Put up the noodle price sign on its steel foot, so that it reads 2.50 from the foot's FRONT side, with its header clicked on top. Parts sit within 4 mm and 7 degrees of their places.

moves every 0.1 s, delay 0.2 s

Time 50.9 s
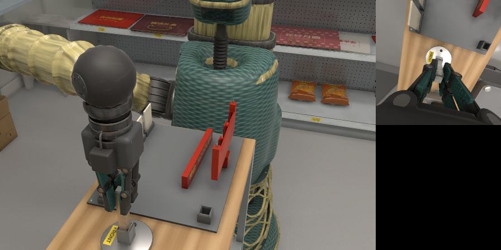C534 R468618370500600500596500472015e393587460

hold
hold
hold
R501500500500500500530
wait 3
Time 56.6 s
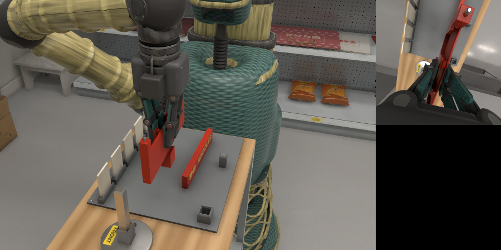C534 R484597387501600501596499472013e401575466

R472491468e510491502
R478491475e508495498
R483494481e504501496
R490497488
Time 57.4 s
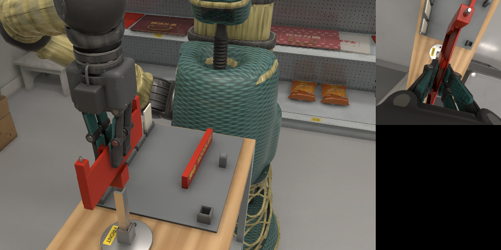C534 R468591368501600500596499472013e405575462

R500504501
R500509501
R500512500
R500513500
R500515500
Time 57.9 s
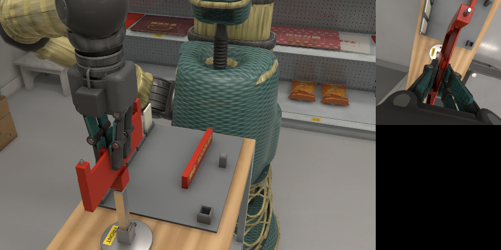C534 R468593369500600500596500472013e404575462

R500517500
R501514500
R501510500
hold
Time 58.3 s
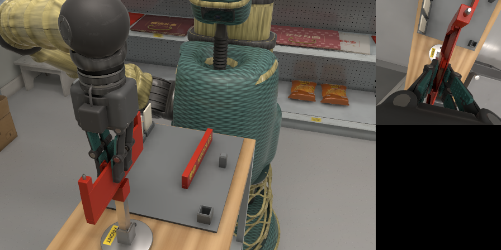C534 R467600369500600500596500472013e402578462

R500502500
hold
hold
R500500500
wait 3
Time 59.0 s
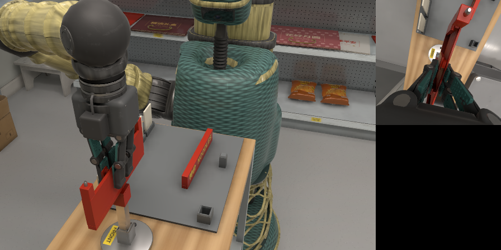C534 R468602369500600500596500472013e401578462

R501500500500500500531
hold
hold
hold
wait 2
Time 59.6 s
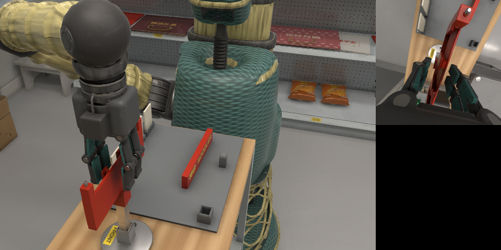C534 R468602369501600500596499472045e401578462

R500497500
R500490500
R500479501
R500466504500499500500
R499459510501499500500e516478513
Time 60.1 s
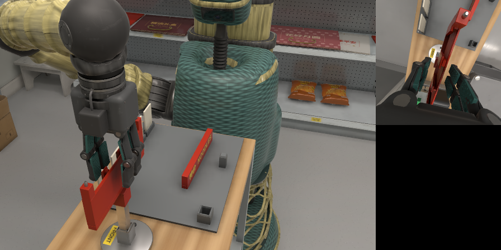C534 R467599369501600500596499472044e401578462

R497460521501499499500e511475523
R495469533501498499500e497484527
R491484543501498499500e481494530
R489497549502498498500e470500533
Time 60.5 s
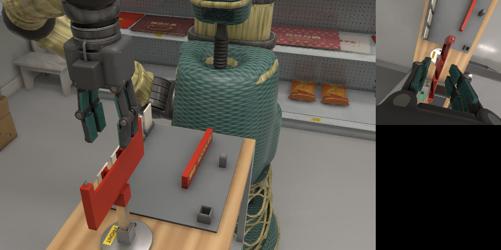C534 R467583375502600501596499474044e406570467

R489506553503497498500
R490513553503497498500
R490518551503497498500
R490520550503497498500
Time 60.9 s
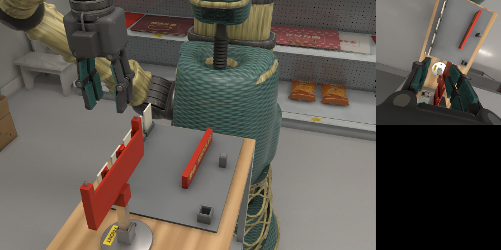C534 R462582396504600503597497477044e395569481

R490522549503497498500
R491525548503498498500
R492529545503498498500
R493534539503498498500
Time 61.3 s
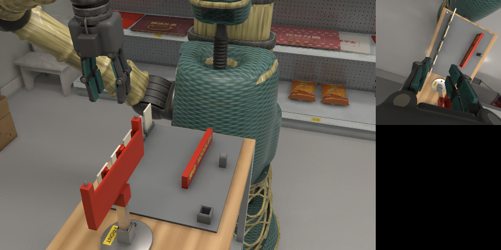C534 R458591418506600506598495481044e380575495

R495537529502498498500
R496534518502498499500
R499526509
R500517503
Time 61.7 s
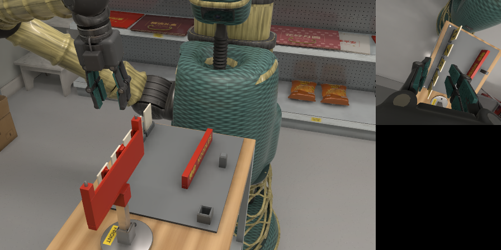C534 R455606433508599509598493484044e369584506

R501508501
hold
hold
R500500500
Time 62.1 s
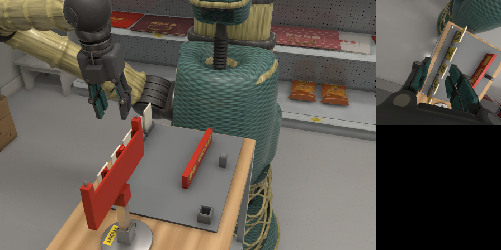C534 R455612434508599510599493484044e366587507

R502501502500500500485
R506503510500501500500
R513507520499502501500e500495513
R520511532497504503500
R525513540495506504500
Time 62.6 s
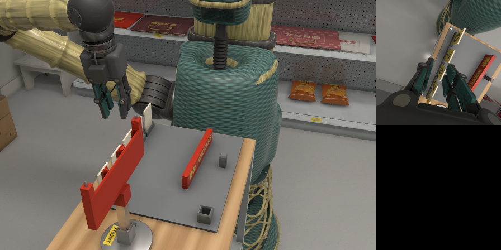C534 R457613437508599510598494483029e366587508

R525515541495507504500
R522516537496506503500
R519517529497504502500e500499505
R513518520499503501500e496507493
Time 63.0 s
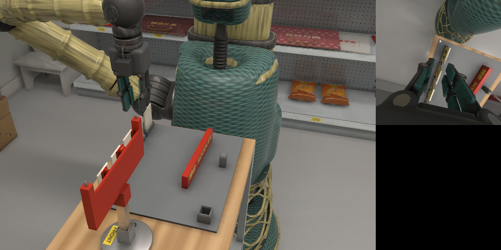C534 R467620454503600502597498475029e367583516

R505517509e495508492
R502512502500500500500e497505496
R501505500
hold
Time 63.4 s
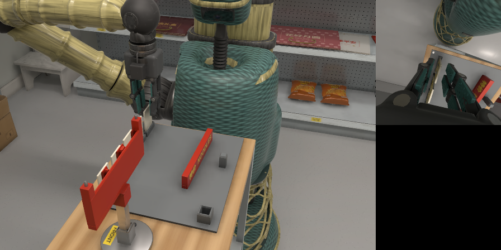C534 R471627461501600500596499472029e366584516

R500500500
hold
R500500500500500500470
R500500500
hold
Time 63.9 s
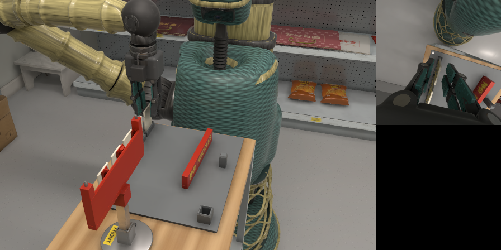C534 R471628461501600500596499472029e366585516

hold
hold
hold
R501497500
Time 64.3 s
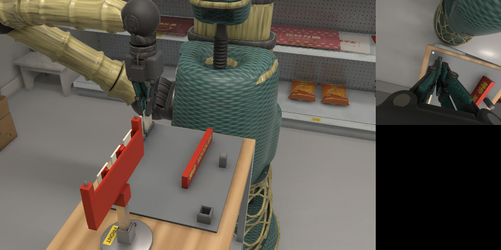C534 R471628461501600500596499472003e366585516

R501489500
R500478499
R500466498
R500457497
R501451493
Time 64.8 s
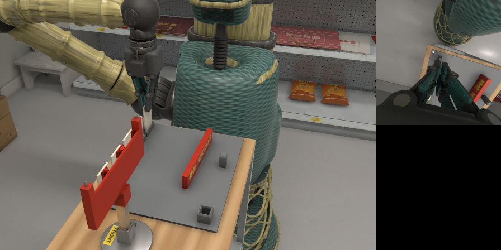C534 R471623461501600500596499472003e366584517

R501449489
R500450483
R499452477
R499456471
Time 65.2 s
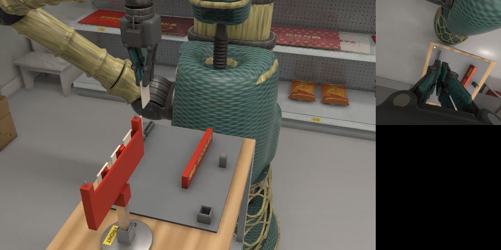C534 R471603458501600500596499472003e371578516

R499461466
R499466460
R498471455
R498477452
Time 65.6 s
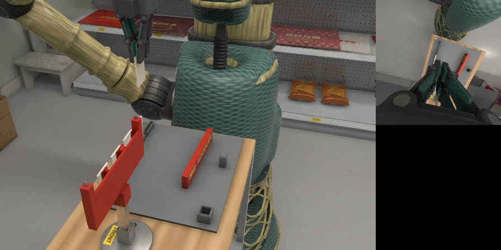C534 R470583446501600500596499472003e379571510

R497482450
R497487448
R497491446
R497494446
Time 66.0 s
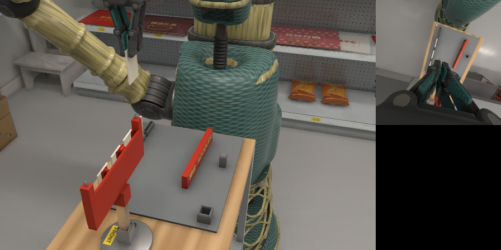C534 R469572426501600501596499472003e388567497

R498496446
R498497446e527494474
R497498445e532489480
R497497447e532493476
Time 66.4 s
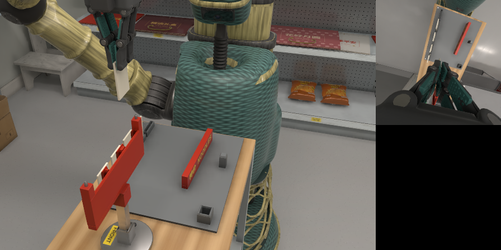C534 R467568404501600501596499472003e397567483

R497497446
R497498445e535501467
R498499448e540498472
R499500455e536501474
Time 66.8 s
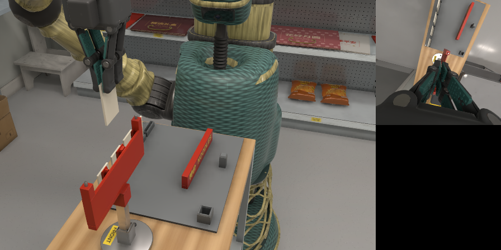C534 R466567380502600501596499472003e411565471

R498504463
R498509474
R499509487
R500505496
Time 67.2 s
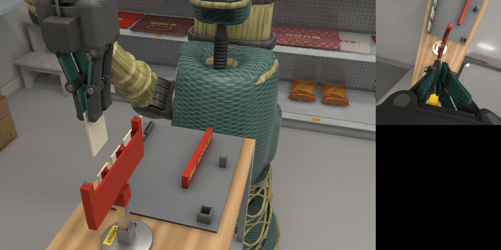C534 R465567361501600501596499472003e425566459

R500501499
hold
hold
hold
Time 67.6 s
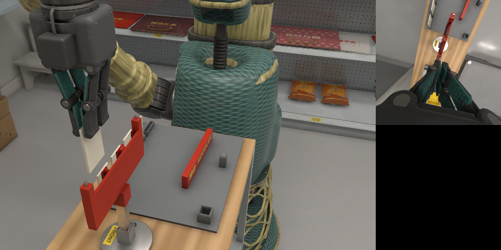C534 R464570357501600500596499472003e426567457

R500503499
R500507499
R500515499
R500520500
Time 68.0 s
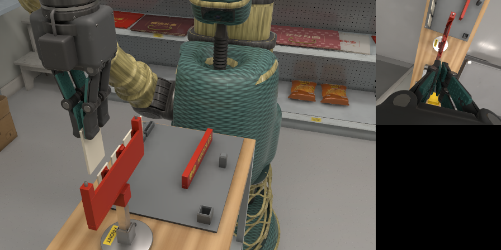C534 R464570357501600500596499472003e426567457

R500519500501500500500
R500516500
R501518500500500500500
R500522501
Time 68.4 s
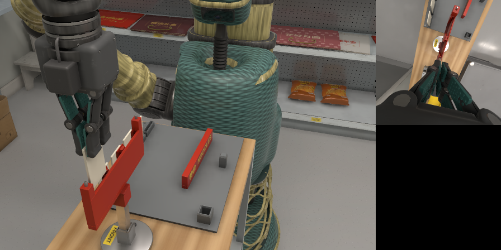C534 R464578357501600501596500472003e421569457

R500524501
R500523501e488503504
R501517500
R501510500499500500500
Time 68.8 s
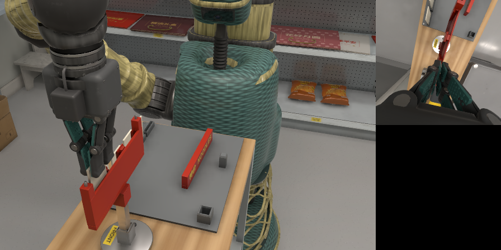C534 R464588357501600500596500472003e416571458

hold
hold
hold
R500500500
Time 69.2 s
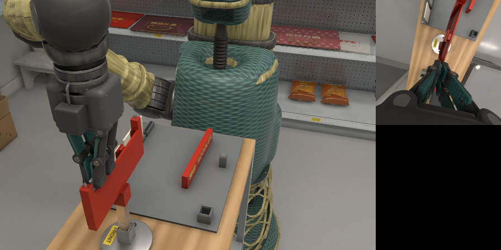C534 R464592357501600500596499472003e413572459

hold
R500500500500500500524
hold
hold
hold
